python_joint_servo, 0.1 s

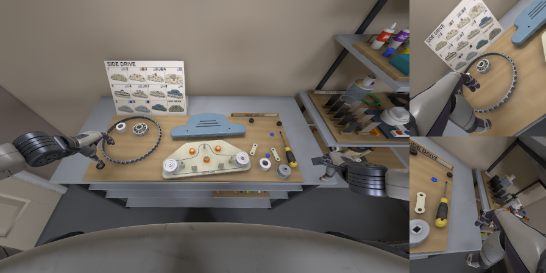R joints -7 104 -42 131 9 -54 112, 359 -470 120, 3 -12 -99, 88 -47 8, 63, tips 15 8 124, 24 86 125, 6 86 125, -10 40 66, -22 39 60. L joints 79 94 -106 124 48 -37 44, 424 400 150, 1 0 -100, -100 10 -1, 72, tips 15 -4 124, 24 -90 126, 7 -90 126, -10 -40 66, -21 -39 59. Torso joints 754. Base. Head 0 54. Camera 122 0 676, 58 0 -81, 0 -100 0
right.servo_j([-0.128, 1.808, -0.726, 2.285, 0.159, -0.941, 1.952])
right.gripper.move(0.063)
right.move_thumb(0.015, 0.008, 0.124)
right.move_index(0.024, 0.086, 0.125)
right.move_middle(0.006, 0.086, 0.125)
right.move_ring(-0.010, 0.040, 0.066)
right.move_little(-0.022, 0.039, 0.060)
left.servo_j([1.386, 1.648, -1.851, 2.164, 0.832, -0.641, 0.774])
left.gripper.move(0.072)
left.move_thumb(0.015, -0.004, 0.124)
left.move_index(0.024, -0.090, 0.126)
left.move_middle(0.007, -0.090, 0.126)
left.move_ring(-0.010, -0.040, 0.066)
left.move_little(-0.021, -0.039, 0.059)
torso.move(0.754)
base.move(0.000, 0.000, 0.000)
head.move(-0.001, 0.951)

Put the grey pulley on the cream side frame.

right.servo_j([0.046, 1.711, -0.854, 2.285, 0.200, -0.964, 1.837])
right.move_little(-0.021, 0.039, 0.059)
left.servo_j([1.386, 1.647, -1.850, 2.163, 0.832, -0.642, 0.774])
left.move_index(0.024, -0.090, 0.125)
left.move_middle(0.007, -0.090, 0.125)
head.move(-0.003, 0.950)
